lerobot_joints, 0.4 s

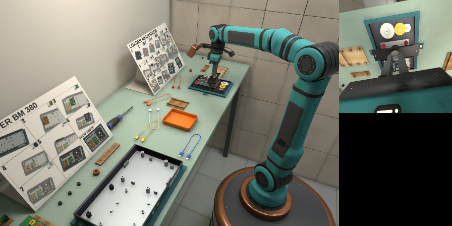R joints 9 -6 108 0 78 -41, 581 -83 941, 0 0 -100, -52 85 0, 15. Base. Camera -303 898 1613, 64 -49 -59, -60 -80 0
{"j1.pos": 9.1, "j2.pos": -6.4, "j3.pos": 108.4, "j4.pos": 0.1, "j5.pos": 77.9, "j6.pos": -40.5, "grip.pos": 13, "forward.pos": 0.0, "left.pos": 0.0, "turn_left.pos": 0.0}

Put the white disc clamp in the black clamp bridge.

{"j1.pos": 9.1, "j2.pos": -6.3, "j3.pos": 108.7, "j4.pos": 0.1, "j5.pos": 77.5, "j6.pos": -40.6, "grip.pos": 9, "forward.pos": 0.1, "left.pos": 0.0, "turn_left.pos": 0.0}
